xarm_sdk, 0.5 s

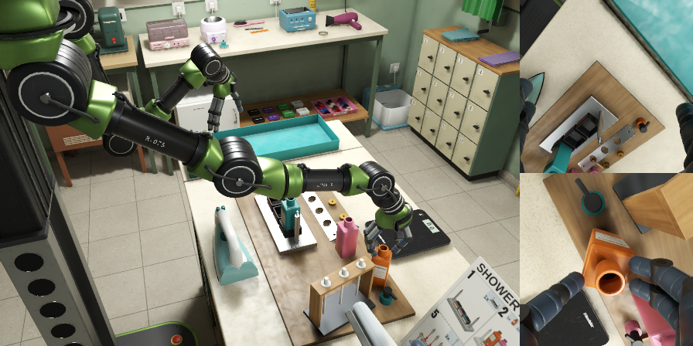R 758 -275 140, -8 0 -100, -96 28 8, 40, tips 0 -29 146, 12 28 147, -12 28 147. L 469 288 294, 0 0 -100, 77 64 0, 126, tips 0 75 145, 12 -74 147, -12 -74 147. Base. Camera 236 -979 1006, 21 78 -59, 96 -28 -3
right.set_servo_cartesian([757.5, -275.4, 140.4, 175.7, -1.3, -106.1])
right.set_gripper_position(272)
right.move_thumb(0.0, -29.1, 145.6)
right.move_index(11.5, 28.5, 146.8)
right.move_middle(-11.5, 28.3, 146.6)
left.set_servo_cartesian([469.4, 288.5, 294.4, -179.9, -0.1, 130.0])
left.set_gripper_position(850)
left.move_thumb(0.0, 75.2, 145.4)
left.move_index(11.5, -74.1, 146.5)
left.move_middle(-11.5, -74.1, 146.5)
base.move(0.0, 0.0, 0.0)

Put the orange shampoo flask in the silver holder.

right.set_servo_cartesian([756.5, -275.3, 140.6, 175.7, -1.3, -106.1])
right.set_gripper_position(206)
right.move_thumb(0.0, -24.1, 145.6)
right.move_index(11.5, 23.5, 146.8)
right.move_middle(-11.5, 23.3, 146.6)
left.set_servo_cartesian([469.2, 288.5, 294.5, -179.8, -0.1, 130.0])
base.move(0.2, 0.1, 0.0)
